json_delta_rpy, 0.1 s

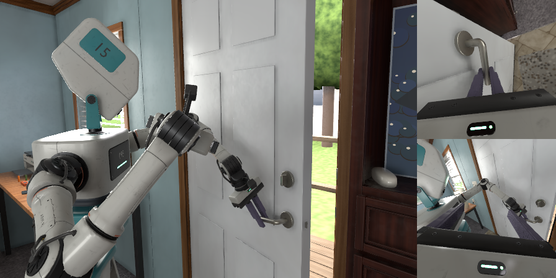R 374 -182 1300, -7 98 -16, 92 0 -40, 128. L 623 146 926, 46 14 -87, -70 -55 -46, 18. Camera 463 -980 1410, -3 99 -15, 100 3 -3

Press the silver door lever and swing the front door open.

{"left": {"position": {"x": -13.9, "y": -5.0, "z": 4.9}, "rotation": {"roll": 3.6, "pitch": 2.0, "yaw": -0.7}, "grip": 0.00}}
